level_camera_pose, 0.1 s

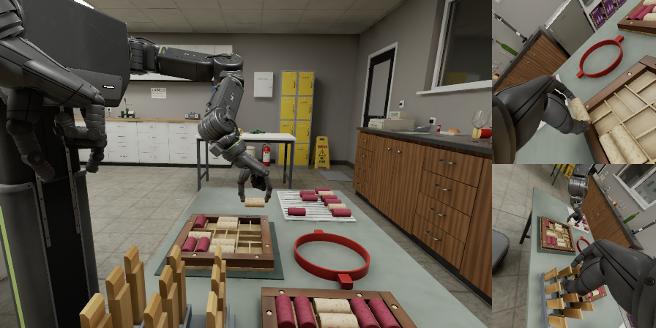R -182 59 253, 0 100 0, 64 0 77, 15, tips 12 20 104, 13 60 105, 5 36 62, -9 34 55, -18 32 50. L 27 213 593, 1 100 0, -100 1 2, 29, tips 13 -10 105, 12 -66 105, 6 -37 54, -8 -34 48, -18 -34 43. Base. Camera 301, 0 21 98, 100 -2 0
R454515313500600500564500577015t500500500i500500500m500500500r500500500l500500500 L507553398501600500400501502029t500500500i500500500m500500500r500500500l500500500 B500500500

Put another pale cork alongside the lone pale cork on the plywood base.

Rl501500499 L490554391500600500400500502014t501484498i502516497m500499499r500499499l500499500
